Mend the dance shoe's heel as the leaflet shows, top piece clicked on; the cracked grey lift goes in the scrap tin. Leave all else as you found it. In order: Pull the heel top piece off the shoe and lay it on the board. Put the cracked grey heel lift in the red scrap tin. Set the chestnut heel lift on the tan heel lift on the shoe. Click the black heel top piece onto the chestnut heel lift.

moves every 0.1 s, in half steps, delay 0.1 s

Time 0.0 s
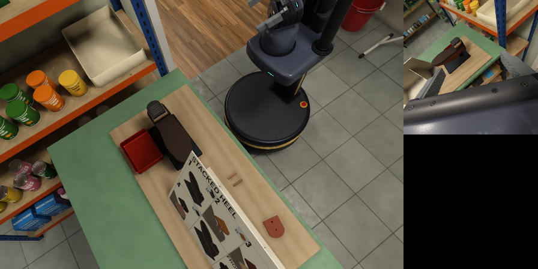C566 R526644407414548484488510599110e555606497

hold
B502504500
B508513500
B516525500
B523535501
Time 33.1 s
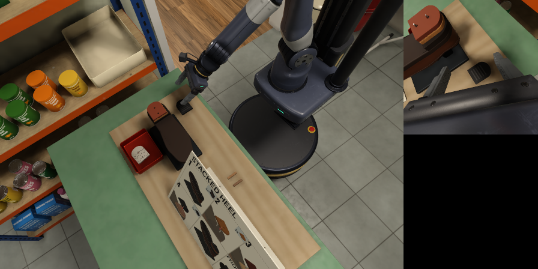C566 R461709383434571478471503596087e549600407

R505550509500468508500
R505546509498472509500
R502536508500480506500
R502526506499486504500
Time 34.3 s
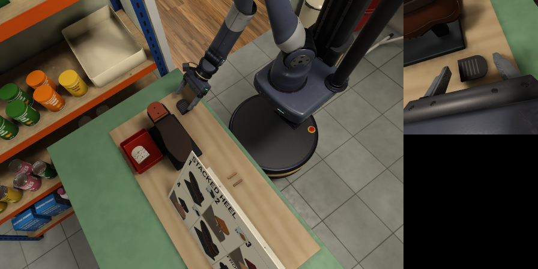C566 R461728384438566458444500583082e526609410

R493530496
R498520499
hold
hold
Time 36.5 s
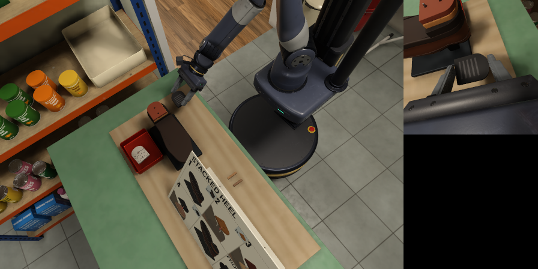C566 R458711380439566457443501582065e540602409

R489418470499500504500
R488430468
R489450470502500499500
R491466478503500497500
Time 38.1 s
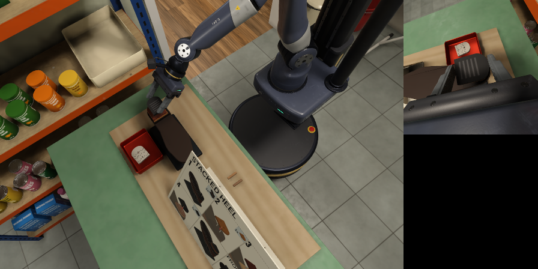C566 R442691362439567458443500582065e543602404

R498512499
R501508502
R502508501
R502508501
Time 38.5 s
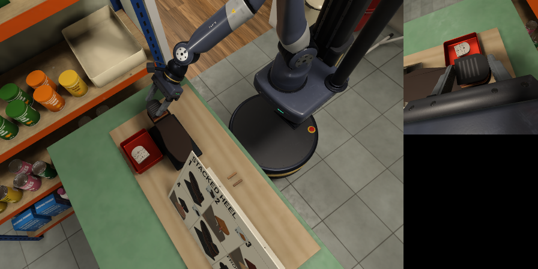C566 R440694361439567458443500582065e540603403

R502508499
R501506502
hold
hold
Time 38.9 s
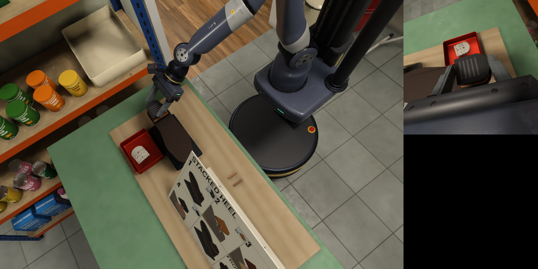C566 R440695360438566457443500582065e539603403

R501510502
R501516502
R501522502
R501528502
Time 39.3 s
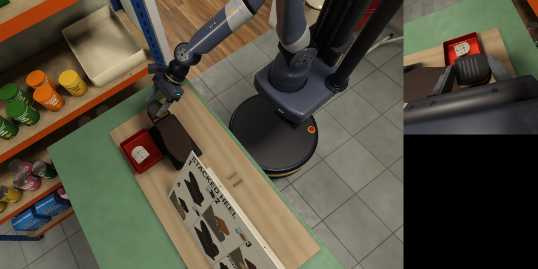C566 R440695360438565457443500582065e539603403

R501532502
R501530502
R501522502
R501512502
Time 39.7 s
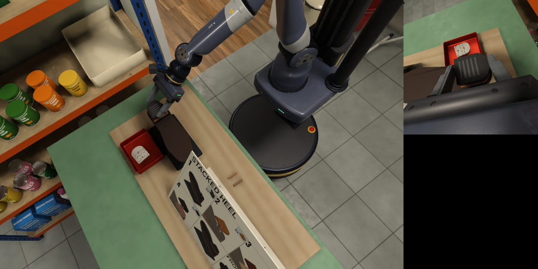C566 R440696360437565457443500582065e538603403

R501506502
R501500502
R501496502
R501492502
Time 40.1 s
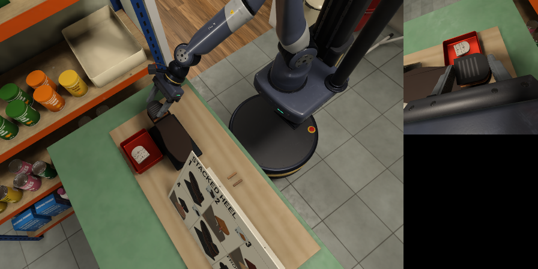C566 R440696360438566457443500582065e539603403

hold
hold
R501496502
R500498500499500502512
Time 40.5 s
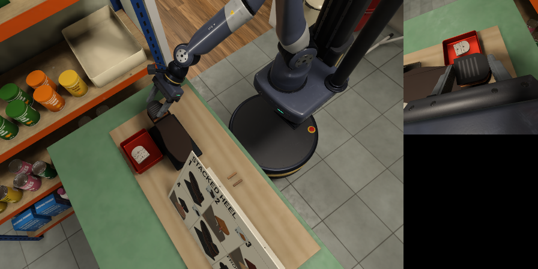C566 R440696360439567458443500582065e539603403

hold
R502502501500500500500
hold
R501498502500500500507
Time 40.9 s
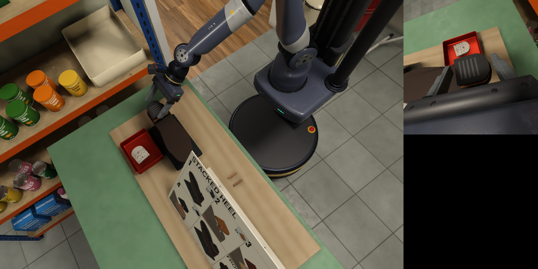C566 R440696360438566458443500582077e539603403

R503480503
R511458507500500500509
R527440519
R540430530498500501500
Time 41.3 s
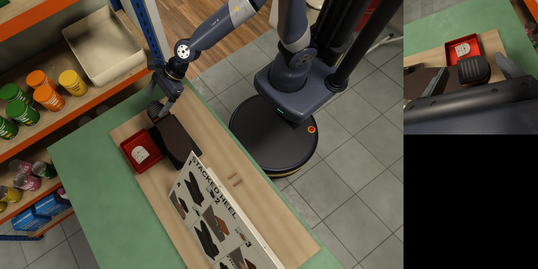C566 R442690361438566458443500582093e542602404

R550430535
R553438537
R542452529
R527468521502500499503
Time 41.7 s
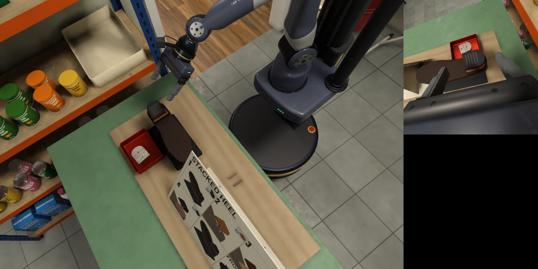C566 R451677368438565457443500582093e559598409

R514484511
R503496503501500498500
hold
hold
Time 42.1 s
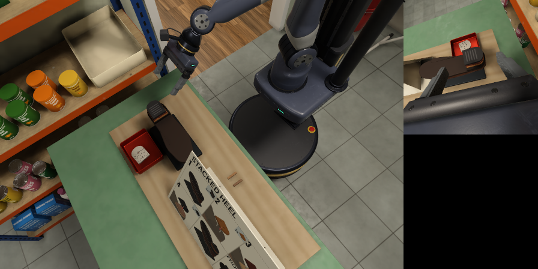C566 R455673371439567458443500582096e565597411

hold
hold
hold
hold
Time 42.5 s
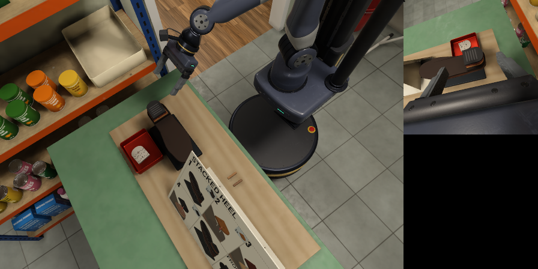C566 R455673371439567458443500582096e565597410

hold
hold
hold
hold
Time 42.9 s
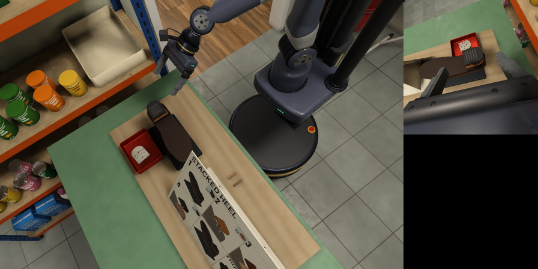C566 R455673371439567458443500582096e565597411

done
